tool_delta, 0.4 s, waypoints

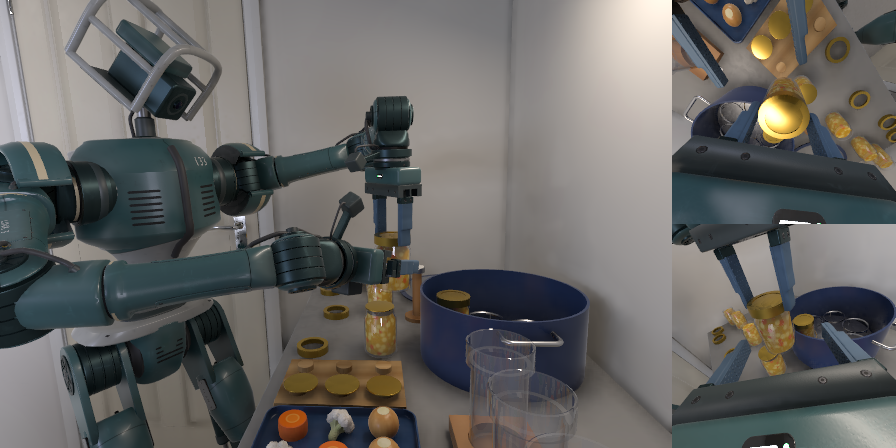R 68 171 623, 58 23 78, 80 0 -59, 100. L 95 140 687, -1 100 0, -43 -1 90, 64. Base. Camera 392, -1 17 99, 100 4 0

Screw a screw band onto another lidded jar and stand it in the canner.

R498500556500500500500 L506480493501500476492 B500500500
